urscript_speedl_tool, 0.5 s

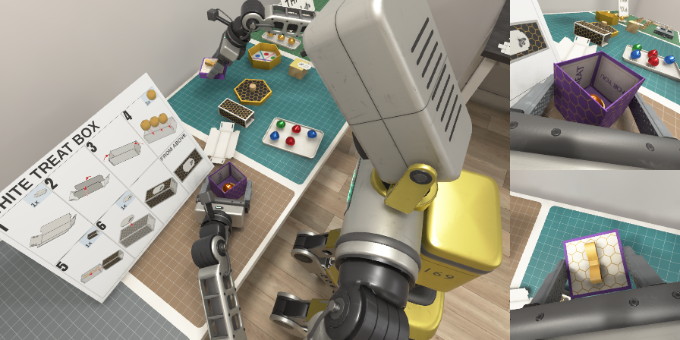R -137 616 812, -59 80 8, 11 -2 99, 75. L -79 691 429, 12 26 96, 99 0 -13, 97. Base. Camera 721, -1 83 56, 100 2 0

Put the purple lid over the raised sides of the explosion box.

speedl(in_tool([-0.037, -0.240, -0.045, 0.25, -0.03, -0.42]), a=5) # right
rq_move(85) # right
speedl(in_tool([0.000, 0.000, 0.000, 0.00, 0.00, 0.00]), a=5) # left
rq_move(34) # left
set_base([0.000, 0.000, 0.000])
